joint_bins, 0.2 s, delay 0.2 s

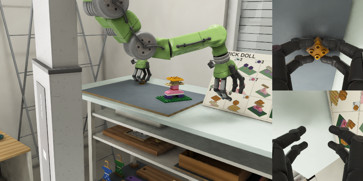R joints 10 -22 47 76 152 93 145, 523 -276 122, 39 -7 -92, 92 -4 40, 44, tips 18 -30 147, 18 30 146, -18 30 146, -18 -30 146. L joints 28 29 13 36 152 94 -39, 533 440 22, 0 0 -100, 95 30 0, 12, tips 18 14 131, 18 -14 131, -18 -14 131, -18 14 131. Torso joints 787. Base. Camera -381 -1041 416, 49 83 -25, 86 -50 2

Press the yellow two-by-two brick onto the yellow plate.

128 128 128 128 128 128 128 89 128 128 128 128 128 128 128 128 128 128 128 128 124 86 158 169 123 144 129 0 128 128 128 128 128 128 128 128 128 128 128 128 128 128 128 128
